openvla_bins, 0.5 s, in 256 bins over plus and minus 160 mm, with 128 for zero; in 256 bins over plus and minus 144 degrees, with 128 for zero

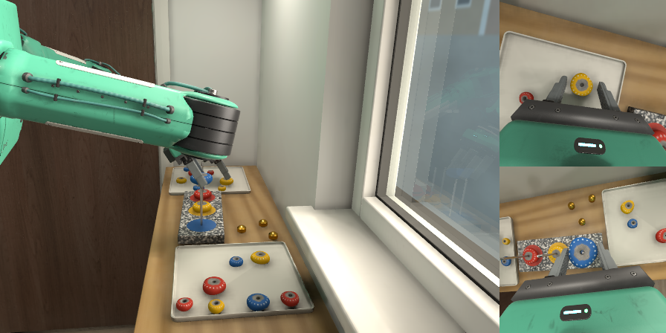R -127 28 1067, 46 81 35, 17 31 -94, 54. L -87 23 1478, 48 81 35, 18 30 -94, 61. Base. Camera 516, 2 -95 -30

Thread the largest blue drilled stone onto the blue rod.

127 158 137 128 128 128 103 128 139 131 128 128 128 141 128 128 128
